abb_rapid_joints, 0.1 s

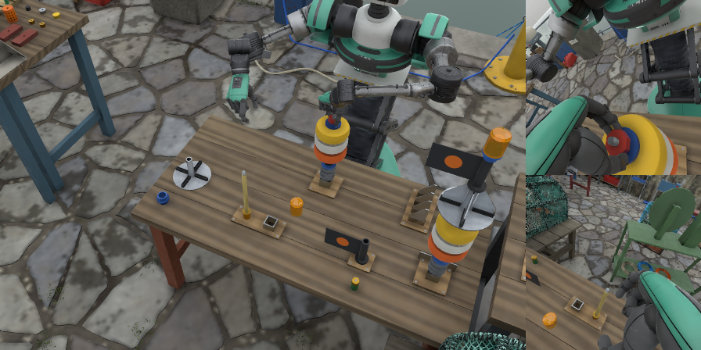R joints 72 48 -30 92 69 -85 28, 610 -243 411, -3 33 -94, 100 9 0, 39, tips 15 10 115, 15 84 116, 6 43 74, -10 40 66, -22 40 59. L joints 110 22 -90 79 134 -91 -82, 458 -4 364, 1 1 -100, 78 63 2, 31, tips 15 -20 124, 24 -65 125, 6 -66 125, -10 -43 55, -22 -42 50. Torso joints 190. Base. Camera 1692 352 1523, -58 -30 -76, -44 90 -2
T_ROB_R: MoveAbsJ [71.9,47.6,-29.5,91.9,69.4,-85.5,28.2], vmax, fine, tool0;
T_ROB_R: g_MoveTo 38.7;
T_ROB_R: Set_thumb [14.9,9.9,114.9];
T_ROB_R: Set_index [14.6,84.0,115.6];
T_ROB_R: Set_middle [6.3,43.4,73.9];
T_ROB_R: Set_ring [-9.5,40.0,65.8];
T_ROB_R: Set_little [-21.7,39.5,59.3];
T_ROB_L: MoveAbsJ [110.2,22.4,-90.0,78.8,133.5,-90.7,-82.3], vmax, fine, tool0;
T_ROB_L: g_MoveTo 30.6;
T_ROB_L: Set_thumb [14.6,-20.1,124.4];
T_ROB_L: Set_index [23.8,-65.4,125.0];
T_ROB_L: Set_middle [6.4,-66.1,125.1];
T_ROB_L: Set_ring [-9.9,-42.8,55.5];
T_ROB_L: Set_little [-22.0,-42.1,50.4];
Set_torso [190.3];
Set_base [0.0,0.0,0.0];

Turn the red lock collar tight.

T_ROB_R: MoveAbsJ [71.9,47.5,-29.5,91.8,69.4,-85.4,28.2], vmax, fine, tool0;
T_ROB_R: g_MoveTo 39.1;
T_ROB_R: Set_thumb [14.7,9.9,114.9];
T_ROB_R: Set_middle [6.2,43.4,73.6];
T_ROB_R: Set_ring [-9.5,40.1,65.6];
T_ROB_R: Set_little [-21.5,39.5,58.6];
T_ROB_L: MoveAbsJ [109.4,13.3,-89.7,68.6,132.1,-105.9,-102.3], vmax, fine, tool0;
T_ROB_L: g_MoveTo 15.6;
T_ROB_L: Set_thumb [14.4,-36.6,120.9];
T_ROB_L: Set_index [22.6,-57.9,123.5];
T_ROB_L: Set_middle [6.3,-58.1,122.7];
T_ROB_L: Set_ring [-10.1,-42.6,55.7];
T_ROB_L: Set_little [-21.6,-42.1,50.5];
Set_base [-0.1,-0.1,0.0];
